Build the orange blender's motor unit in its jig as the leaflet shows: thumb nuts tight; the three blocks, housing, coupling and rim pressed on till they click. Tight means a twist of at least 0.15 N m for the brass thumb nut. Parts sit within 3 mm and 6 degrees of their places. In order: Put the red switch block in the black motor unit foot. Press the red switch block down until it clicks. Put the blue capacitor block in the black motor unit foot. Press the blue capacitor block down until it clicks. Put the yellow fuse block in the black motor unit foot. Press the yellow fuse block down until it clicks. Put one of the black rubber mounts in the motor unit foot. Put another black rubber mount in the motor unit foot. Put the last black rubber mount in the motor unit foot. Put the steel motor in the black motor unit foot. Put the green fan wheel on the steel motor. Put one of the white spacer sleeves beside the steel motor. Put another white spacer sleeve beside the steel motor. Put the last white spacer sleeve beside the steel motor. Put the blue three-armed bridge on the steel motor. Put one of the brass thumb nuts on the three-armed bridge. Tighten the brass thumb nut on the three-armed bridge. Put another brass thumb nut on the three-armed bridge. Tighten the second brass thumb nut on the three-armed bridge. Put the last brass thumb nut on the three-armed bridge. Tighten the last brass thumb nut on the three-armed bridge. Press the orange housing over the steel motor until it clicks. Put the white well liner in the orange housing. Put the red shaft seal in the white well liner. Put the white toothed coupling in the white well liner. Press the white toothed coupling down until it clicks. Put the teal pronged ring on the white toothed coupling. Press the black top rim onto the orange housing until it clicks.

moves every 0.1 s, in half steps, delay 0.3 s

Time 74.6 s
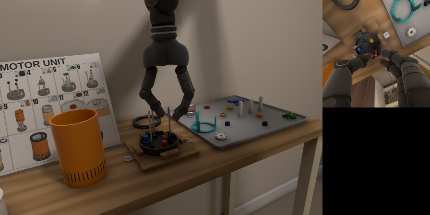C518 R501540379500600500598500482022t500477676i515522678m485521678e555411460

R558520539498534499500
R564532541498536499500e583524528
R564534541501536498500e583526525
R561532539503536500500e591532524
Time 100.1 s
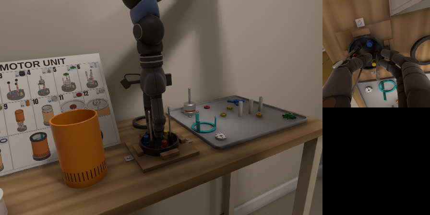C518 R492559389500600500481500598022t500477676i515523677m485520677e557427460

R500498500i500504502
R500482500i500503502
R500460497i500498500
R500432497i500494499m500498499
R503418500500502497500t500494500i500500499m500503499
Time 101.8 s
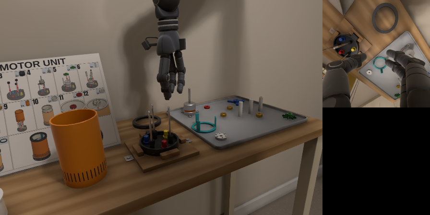C518 R505538416500600500540500592052t500462676i515537678m485537678e589412470

R533492563500542500500
R534494562503542500500
R534496559503540500500
R528500550501534498500e546500501
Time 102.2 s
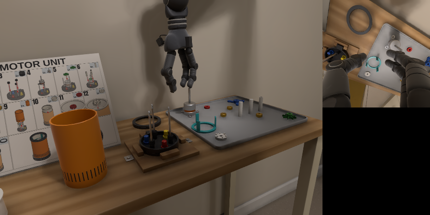C518 R513537431500600500568500573052t500462676i515537678m485537678e604412472

R518506533501524498500e526500502
R510510517503514500500
R504506505502506501500
hold
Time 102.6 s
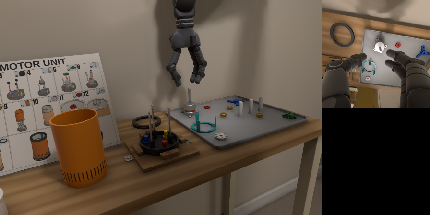C518 R520537444500600500587500549052t500462676i515537678m485537678e616412472

hold
hold
hold
hold
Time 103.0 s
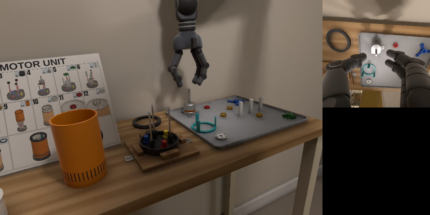C518 R522539447500600500590500543052t500462676i515537678m485537678e618413472

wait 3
R498496496
hold
hold
R500500497
R501516496500502500500
R499534494
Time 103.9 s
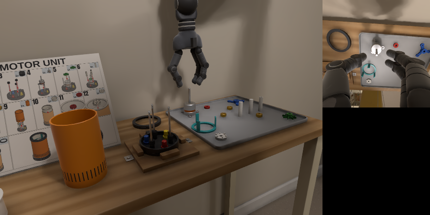C518 R521538447500600500590500544052t500462676i515537678m485537678e618413472

R499550494500504500500
R499558494
R501560496
R501556496
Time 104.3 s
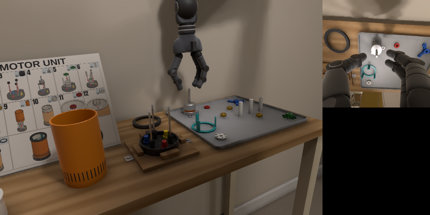C518 R521543446500600500590500543052t500462676i515537678m485537678e617415472

R502544497e491520499
R501530496e491514499
R500512497
hold
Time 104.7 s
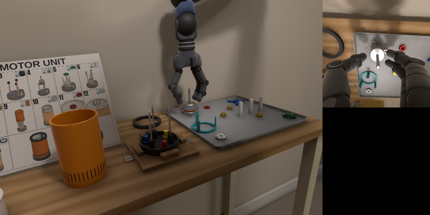C518 R521555446500600500591500541052t500462676i515537678m485537678e614423472

hold
Rt500504500i500496500m500496500
Ri500495500m500495500
Rt500504500i500495500m500495500
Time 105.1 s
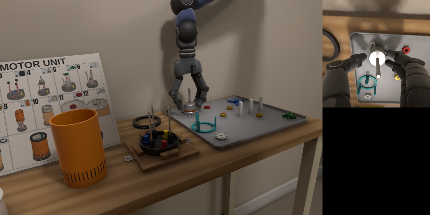C518 R521561446500600500591500541052t500462676i515537678m485537678e613424472

Rt500504500i500495500m500495500
Rt500504500i500495500m500495500
Rt500504500i500499500m500500499
Rt500501500i500499500m500499500
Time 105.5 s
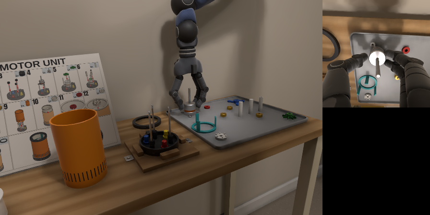C518 R521561446500600500591500541045t500466676i515533678m485533678e613424472

Rt500507498i500493498m500494498
Rt500514496i500487496m500487497
Rt500519494i500483495m500484496
hold
Rt500518494i500484496m500484496
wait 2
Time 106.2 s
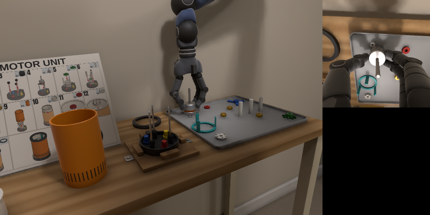C518 R521561446500600500591500541037t500470676i515530678m485530678e613424472

R500482497
R497468493501502498500
R489454477501506498500
R480446456500508500500
R472446433500514500500
R465448415500518500500
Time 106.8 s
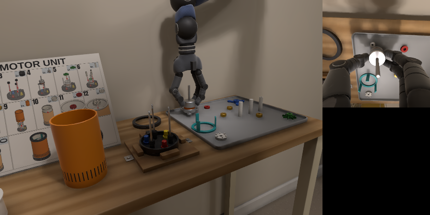C518 R521557445500600500592500540037t500470676i515529678m485529678e613423472

R458450411500518500500e434484496
R460454409501520498500
R458454408498520499500e421470493
R460452409498518499500
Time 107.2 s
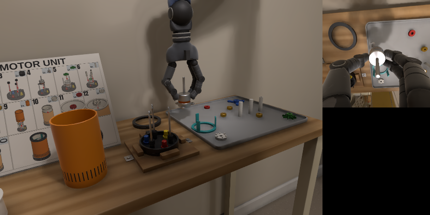C518 R514546430499600500596500530037t500470676i515529678m485529678e606420472

R461450410500518500500
R460452409500520500500
R458450411500520500500
R461452410498518499500e399414466
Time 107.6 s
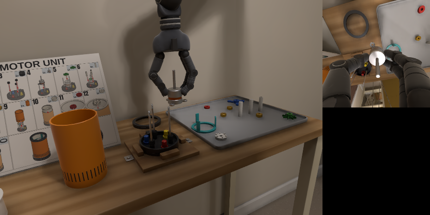C518 R505536410500600500599500515037t500470676i515529678m485529678e588414470

R463458414498518499500e404412465
R463462421500518500500e417438462
R475486445500512500500e441460469
R489508470e471486486
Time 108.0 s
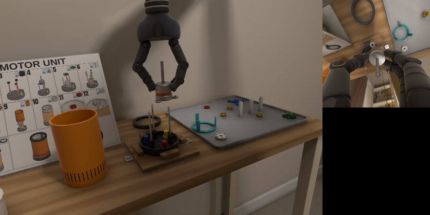C518 R497527392500600501600500500037t500470676i515529678m485529678e568405465

R497508488498502499500e493502500
R502504497e502506501
Re506502502
hold
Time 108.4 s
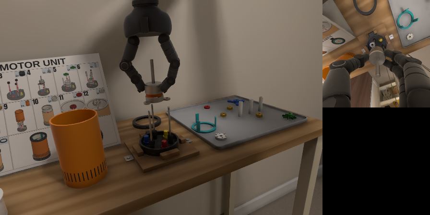C518 R492525381500600501600500493037t500470676i515529678m485529678e553396458

hold
hold
hold
hold
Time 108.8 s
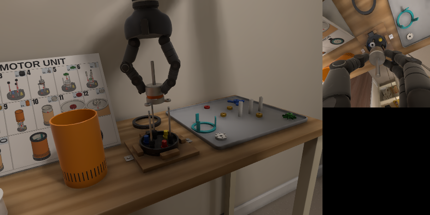C518 R492526381501600500600499492037t500470676i515529678m485529678e552396458

hold
hold
R500504497
R501514498
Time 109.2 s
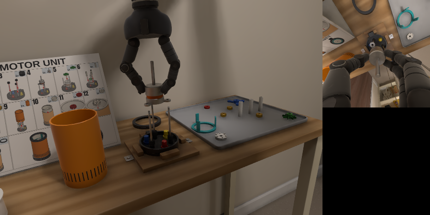C518 R492526381501600500600499492037t500470676i515529678m485529678e552396458

R501514498
R500510500
R501508498502502501500
R502508497
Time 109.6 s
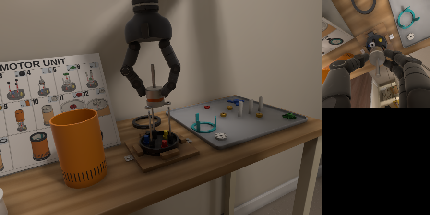C518 R492528381501600500600499492037t500470676i515529678m485529678e552398458

R501506496500500500500
hold
hold
hold
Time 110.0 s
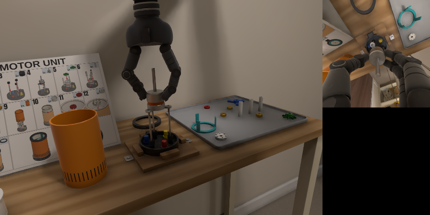C518 R492531382500600501600500491037t500470676i515529678m485529678e552400458

R500510497
R500526497
R502542497e497534500
R501550498e496540499
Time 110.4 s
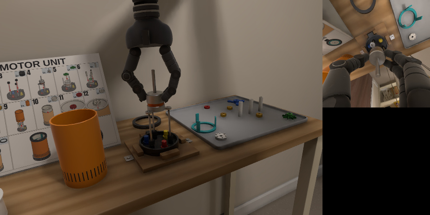C518 R492532382500600500600500492037t500470676i515529678m485529678e552401458

R500552497e497544500
R501548496e499538502
R502538497e502530501
R502522497e505520504
